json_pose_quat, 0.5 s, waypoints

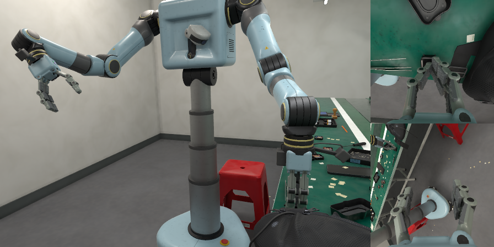R 617 -184 288, 4 63 -78, 53 -67 -52, 76. L 524 454 22, 1 0 -100, 99 12 1, 0. Camera 1142 469 354, -88 -43 -20, -43 90 -5
{"right": {"position": [0.617, -0.184, 0.288], "rotation": [0.316, -0.908, -0.252, -0.109], "gripper": 0.076}, "left": {"position": [0.524, 0.454, 0.022], "rotation": [0.003, 0.661, 0.750, 0.004], "gripper": 0.000}}

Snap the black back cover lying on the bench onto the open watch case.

{"right": {"position": [0.616, -0.185, 0.288], "rotation": [0.316, -0.908, -0.251, -0.109]}, "left": {"position": [0.522, 0.454, 0.020], "rotation": [-0.001, 0.662, 0.750, -0.002]}}
